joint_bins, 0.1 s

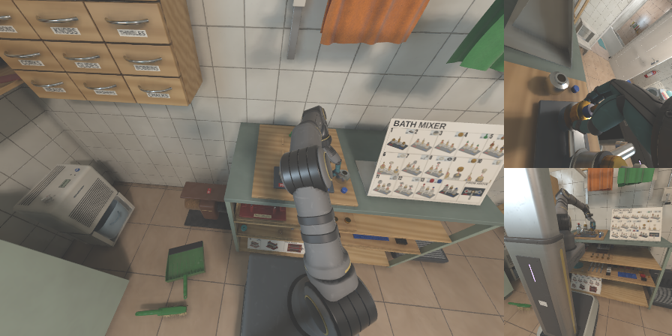R joints -29 47 -45 76 0 87 121, 489 -80 853, 1 -1 -100, -66 -75 0, 34, tips 12 15 105, 18 61 105, 4 62 105. Torso joints 438. Base. Camera 17 166 1405, 63 6 -77, 9 -100 0

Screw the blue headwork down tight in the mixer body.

141 137 128 110 148 148 158 59 128 128 128 128 128 128 128 128 128 128 128 128 128
